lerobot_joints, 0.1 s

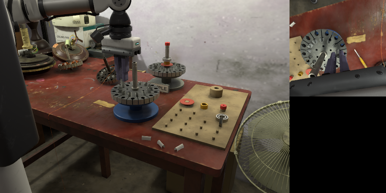R joints -54 89 85 121 88 95 126, 652 -44 113, -1 0 -100, 22 98 0, 10. Torso joints 590. Base. Camera 9 -319 354, 87 28 -41, 30 -95 -1
{"j1.pos": -54.0, "j2.pos": 88.5, "j3.pos": 85.0, "j4.pos": 120.5, "j5.pos": 88.2, "j6.pos": 95.5, "j7.pos": 126.1, "grip.pos": 9, "t1.pos": 589.8, "forward.pos": 0.0, "left.pos": 0.0, "turn_left.pos": 0.0}

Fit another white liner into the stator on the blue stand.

{"j1.pos": -54.0, "j2.pos": 88.2, "j3.pos": 85.6, "j4.pos": 120.6, "j5.pos": 88.8, "j6.pos": 95.1, "j7.pos": 126.1, "grip.pos": 8, "t1.pos": 589.7, "forward.pos": 0.0, "left.pos": 0.0, "turn_left.pos": 0.0}
